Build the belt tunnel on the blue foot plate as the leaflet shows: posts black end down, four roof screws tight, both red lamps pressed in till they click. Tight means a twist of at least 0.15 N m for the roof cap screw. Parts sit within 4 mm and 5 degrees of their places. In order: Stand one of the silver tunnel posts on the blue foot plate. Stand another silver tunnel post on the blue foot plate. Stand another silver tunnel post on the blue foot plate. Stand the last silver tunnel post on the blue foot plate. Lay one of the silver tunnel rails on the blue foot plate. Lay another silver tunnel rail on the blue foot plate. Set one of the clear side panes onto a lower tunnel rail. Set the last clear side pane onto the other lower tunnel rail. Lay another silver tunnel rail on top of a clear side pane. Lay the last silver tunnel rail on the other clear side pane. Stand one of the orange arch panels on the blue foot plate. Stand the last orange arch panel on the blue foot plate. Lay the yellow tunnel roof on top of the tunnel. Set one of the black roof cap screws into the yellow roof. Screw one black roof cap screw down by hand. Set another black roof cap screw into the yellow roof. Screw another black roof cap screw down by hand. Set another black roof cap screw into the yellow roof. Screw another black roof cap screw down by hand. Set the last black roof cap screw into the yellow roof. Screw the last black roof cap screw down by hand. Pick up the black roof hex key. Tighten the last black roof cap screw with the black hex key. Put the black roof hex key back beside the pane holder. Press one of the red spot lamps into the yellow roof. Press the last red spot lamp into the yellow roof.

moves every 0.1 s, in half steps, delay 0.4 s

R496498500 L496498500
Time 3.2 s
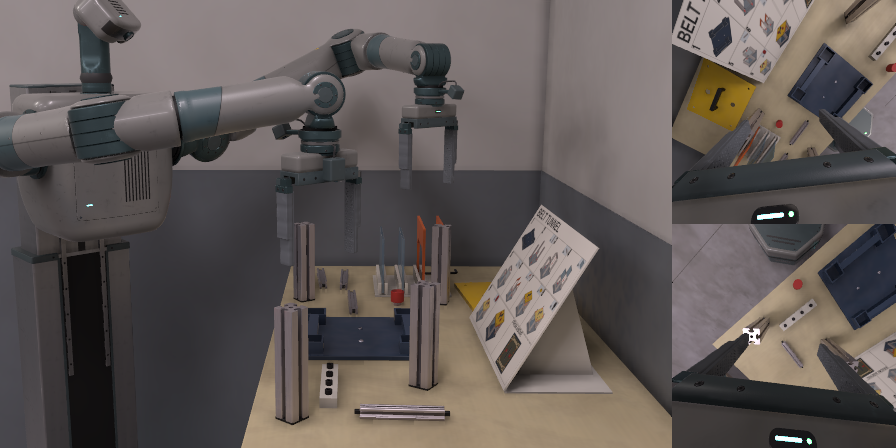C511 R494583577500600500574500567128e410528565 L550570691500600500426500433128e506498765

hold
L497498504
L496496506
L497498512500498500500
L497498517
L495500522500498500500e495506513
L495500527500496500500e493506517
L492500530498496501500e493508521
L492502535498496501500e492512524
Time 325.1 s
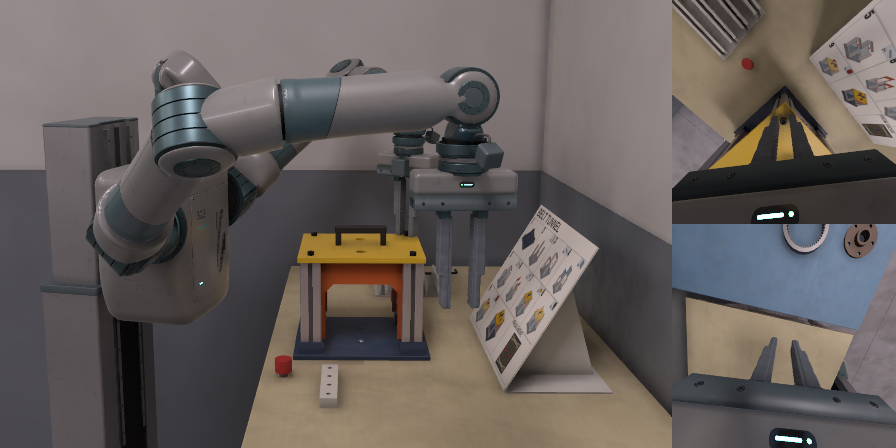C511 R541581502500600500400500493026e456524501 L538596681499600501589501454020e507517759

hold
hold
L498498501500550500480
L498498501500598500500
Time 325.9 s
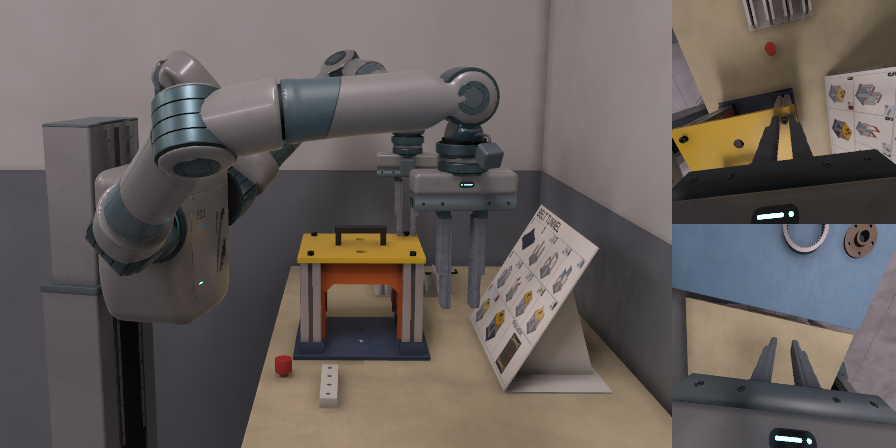C511 R541581502500600500400500493026e456524501 L538595680500600500597500477012e505513758

L498500501498654501500
L500500500498656501500e523540507
L500500500498656501500
L500500500500656500500
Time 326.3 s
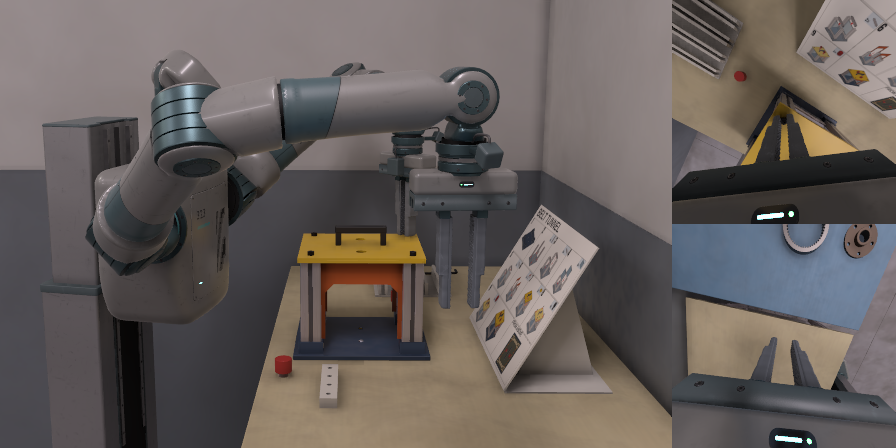C511 R541581502500600500400500493026e456523501 L538595681500600500546500411012e509521760

L500500500500654500500e521536501
L499500498500654500500
L499500498498654501500e518532500
L499500498498656501500
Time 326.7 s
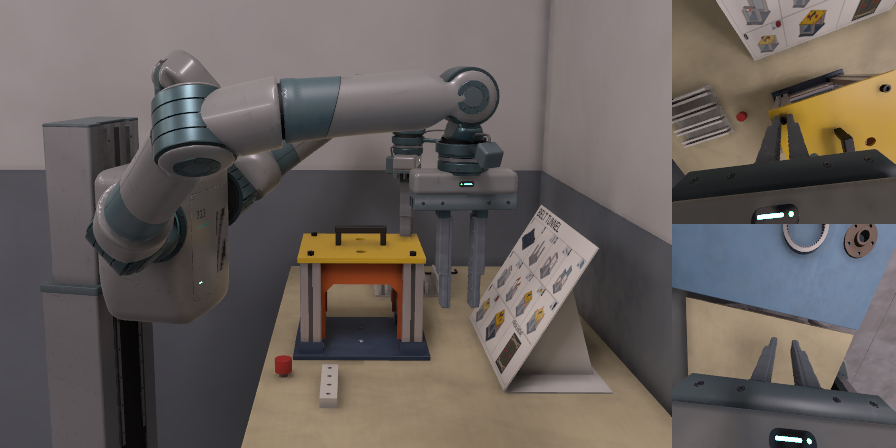C511 R541581502500600500400500493026e456523501 L538596681499600500471500404012e512526762

L499500498498656501500
L497500499497656499500e516534501
L497500499497654499500
L496500497498654501500
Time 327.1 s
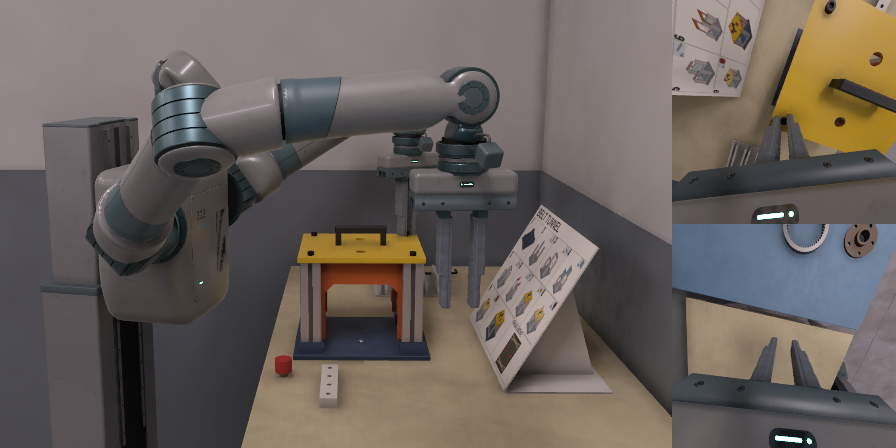C511 R541581502500600500400500493026e456524501 L538596681499600501404500472012e515533762

L496500497498656501500e516532497
L496500497498656501500
L496500497498656501500e514528498
L496500500498654501500
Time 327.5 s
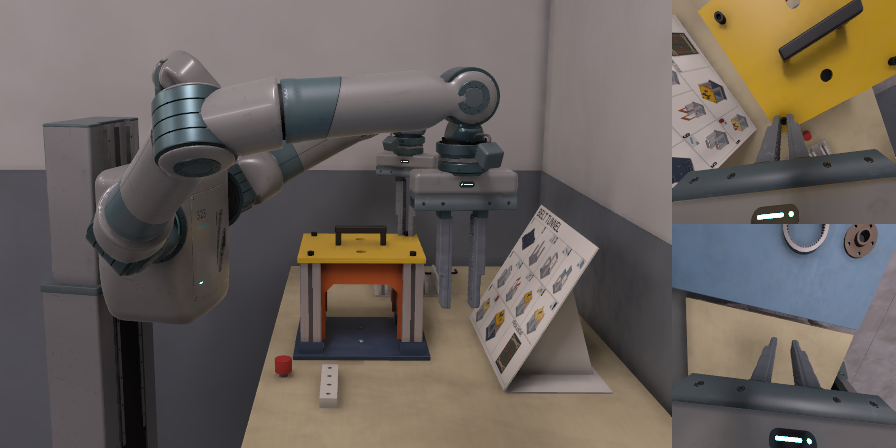C511 R541581502500600500400500493026e456523501 L539596681500600501418500557012e518538762

L496500500498656501500
L496500500498656501500e514530493
L496500500500656500500
L496500500500646500500
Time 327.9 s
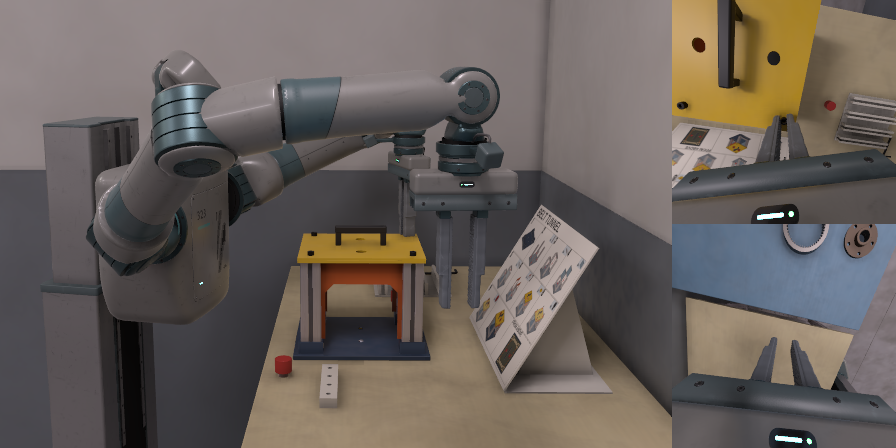C511 R541581502500600500400500493026e456523501 L539596681500600500492500600012e520543762

L496500500500606500500
hold
hold
hold
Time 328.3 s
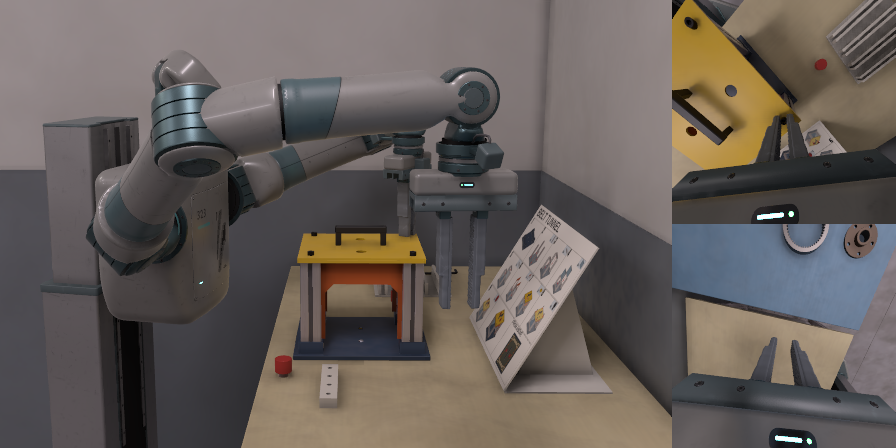C511 R541581502500600500400500493026e456523501 L539596681500600500572500570012e522548762

L496500502501502502500
hold
hold
hold
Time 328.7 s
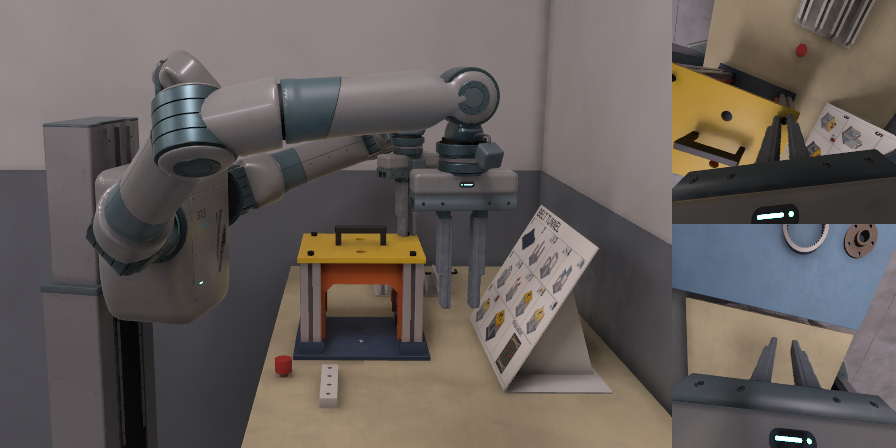C511 R541581502500600500400500493026e456523501 L538596681500600500587500549012e523550761

L496500502500450500510e495488503
L496500502500400500508
L496500502500362500500e488472503
L498498501500350500500
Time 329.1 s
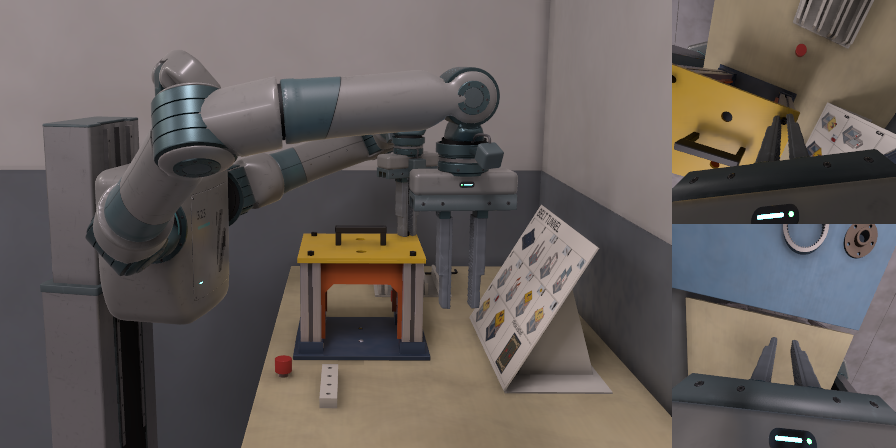C511 R541581502500600500400500493026e456523501 L538596681500600500587500549012e523550761

L500498500500346500500
L498498501500346500500e489472501
L498498501500346500500
L498498501502346499500e488468499
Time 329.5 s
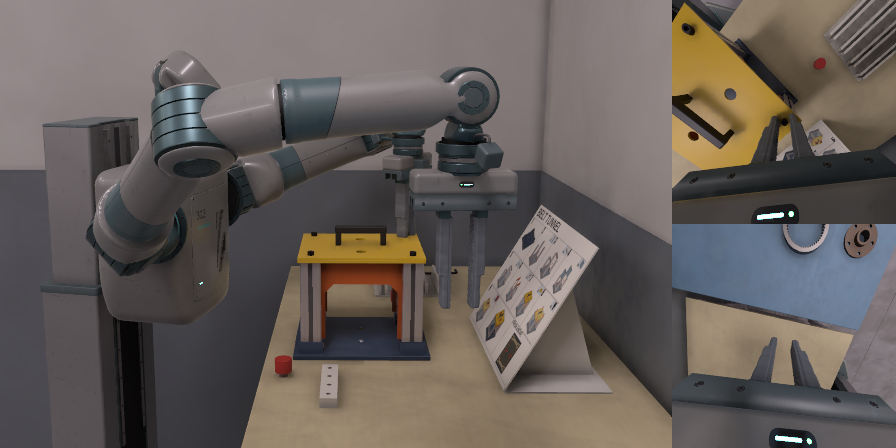C511 R541581502500600500400500493026e456524501 L538596681500600500541500591020e521546762

L498498501502344499500
L498498501502344499500e487468500
L498498501499344498500
L498498501499346498500e486468498
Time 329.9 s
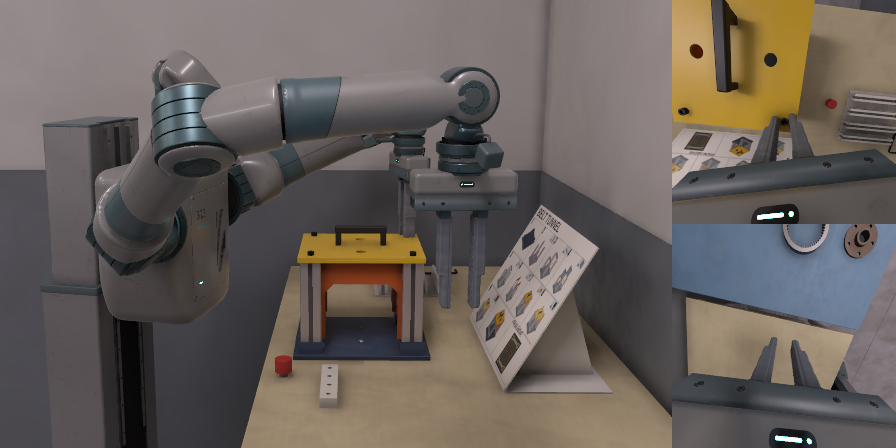C511 R541581502500600500400500493026e456523501 L538596681499600500455500589020e519541762

L498498501500346500500
L498498501500346500500e487466495
L498498501500344500500
L498498501500344500500
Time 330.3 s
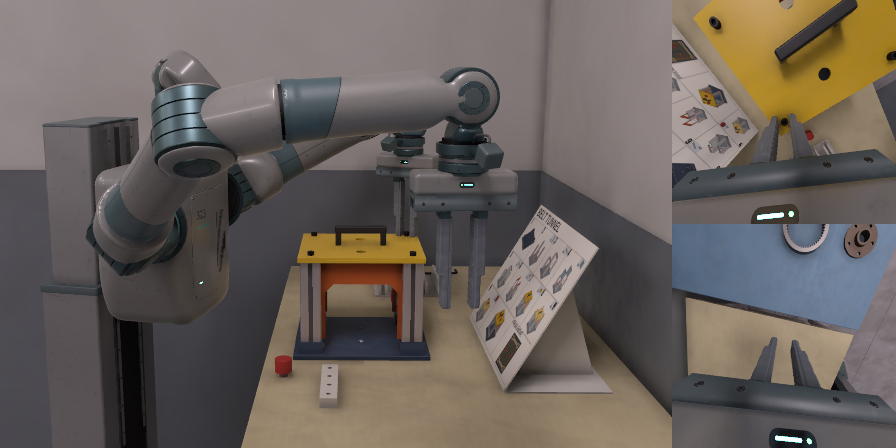C511 R541581502500600500400500493026e456524501 L538596681500600500402500522020e517536763

L498498501500344500500e485466492
L498498501500346500500
L498498501500346500500e482462491
L496498502500346500500
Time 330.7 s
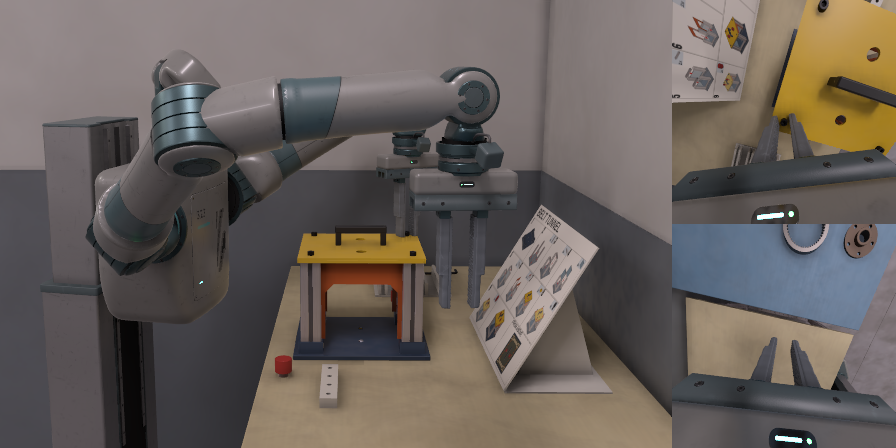C511 R541581502500600500400500493026e456523501 L538596681500600500421500438020e514531762

L498498501500344500500e481460489
L496498502500344500500
L498498501500344500500e479456484
L498498501500346500500
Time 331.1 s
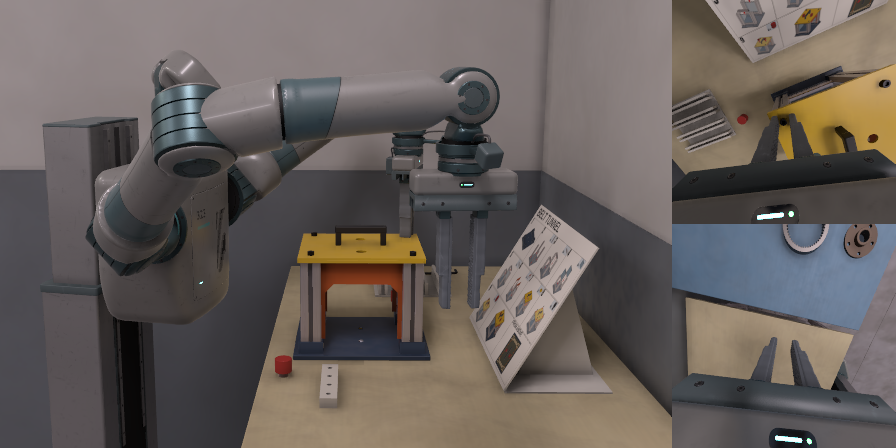C511 R541581502500600500400500493026e456524501 L538596680500600500487500401020e512526761

L498498501500346500500
L498498501500354500500e479456479
L498498501502394499500
L499498503500440500500
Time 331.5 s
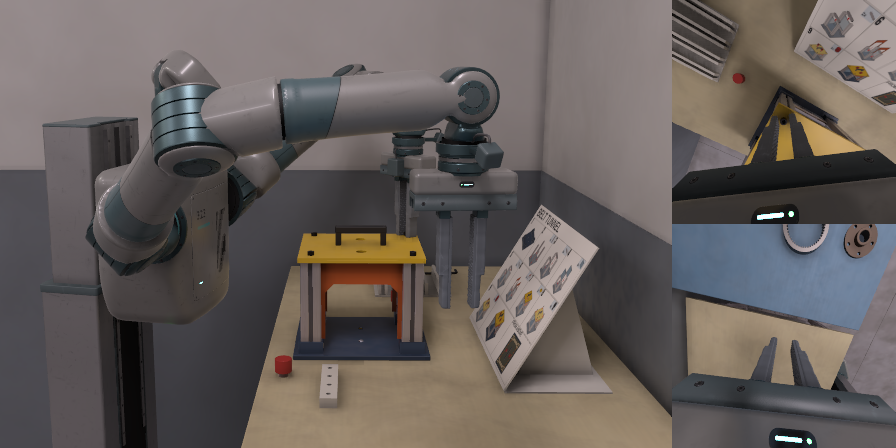C511 R541581502500600500400500493026e456524501 L538596680500600500576500435020e508518759

hold
hold
hold
hold
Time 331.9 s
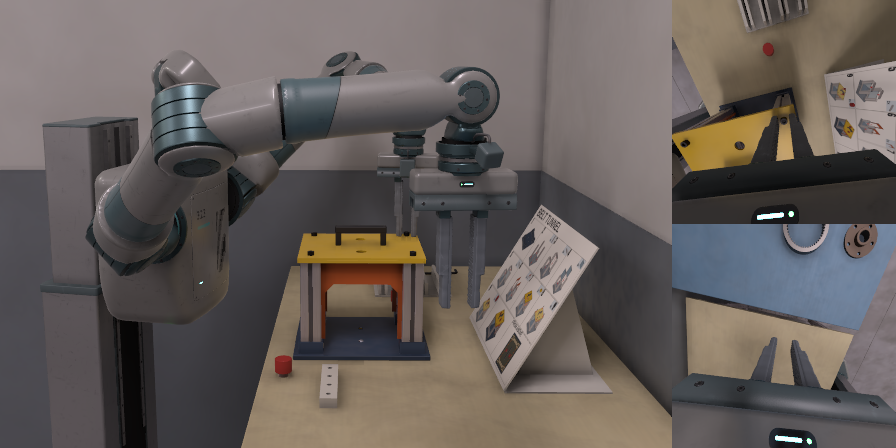C511 R541581502500600500400500493026e456523501 L538596680499600500600501496020e504512757

L497498499500550500480
L497498499500600500500
L498500501499638498500e527544514
L498500501499650498500
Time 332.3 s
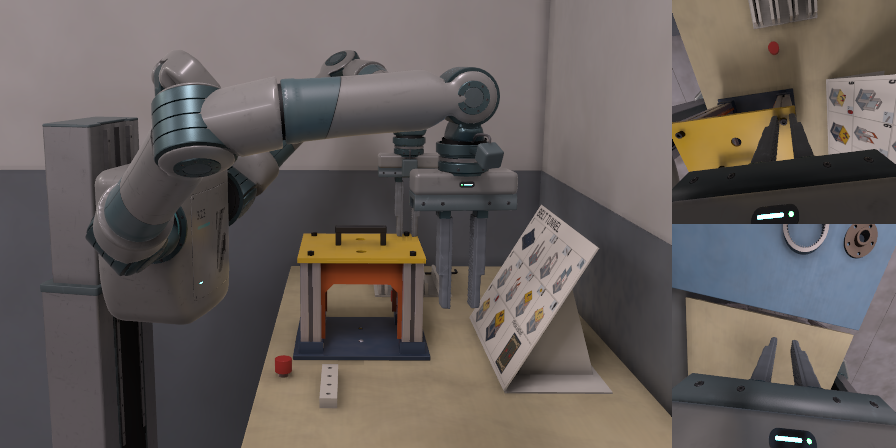C511 R541581502500600500400500493026e456524501 L538596681499600500600501499020e504512757

L498500501500654500500
L498500501500654500500e525544510
L498500501498654501500
L498500501498656501500e521540507
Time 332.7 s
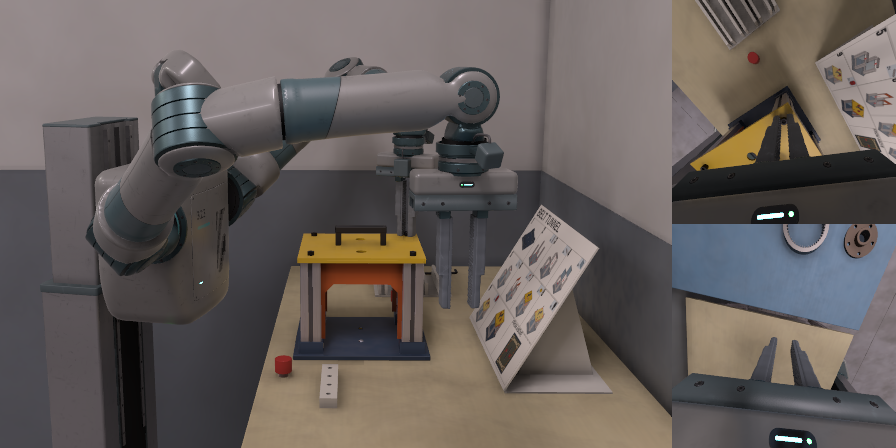C511 R541581502500600500400500493026e456524501 L538596681500600500580500439012e507517759

L500500500498656501500
L500500500500656500500
L500500500500654500500e521536503
L499500498500654500500
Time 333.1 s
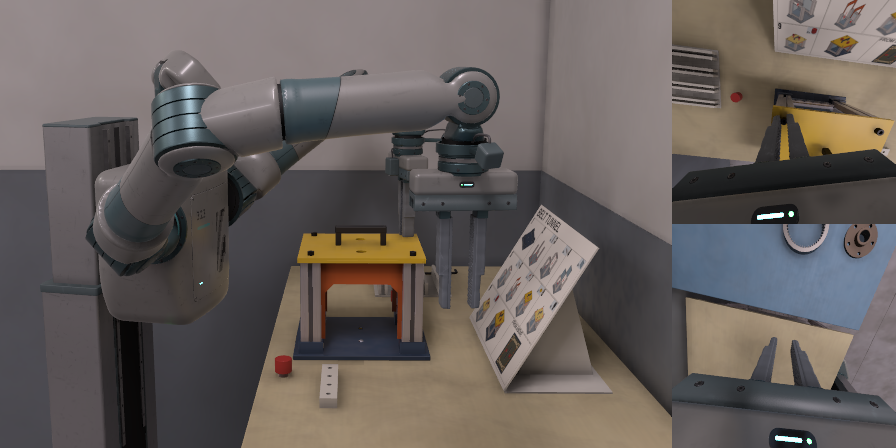C511 R541581502500600500400500493026e456524501 L538596681500600500504500400012e511525761

L499500498498654501500e518532500
L499500498498656501500
L499500498498656501500
L497500499498656501500e516534501
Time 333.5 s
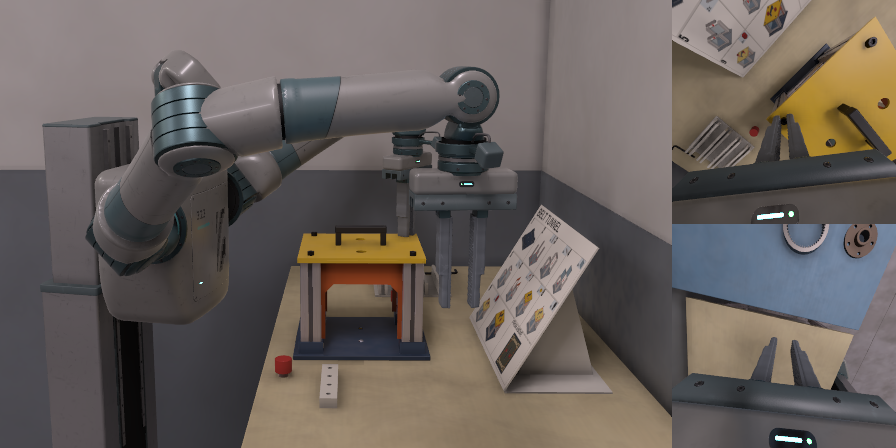C511 R541581502500600500400500493026e456524501 L538596681500600501425500434012e514530762

L497500499498654501500
L496500497498654501500
L496500497498654501500e515530499
L496500497498656501500
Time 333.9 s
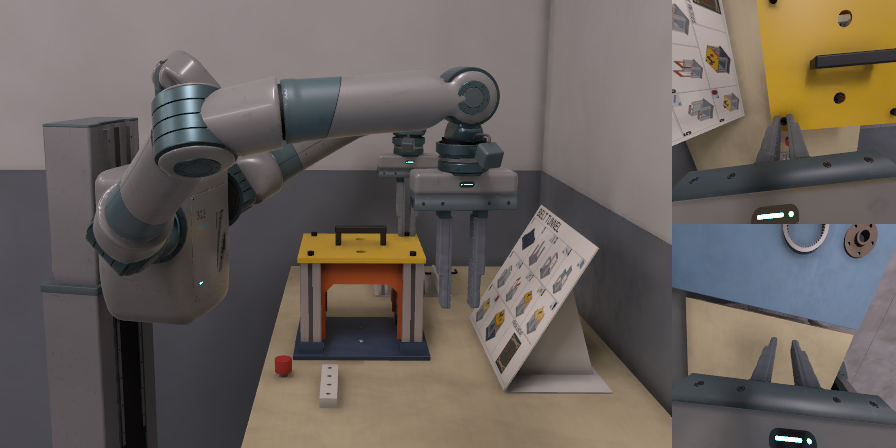C511 R541581502500600500400500493026e456524501 L538596681500600501401499517012e517536762

L497500499498656501500
L496500500498656501500e514530498
L496500500498656501500
L496500500498656501500
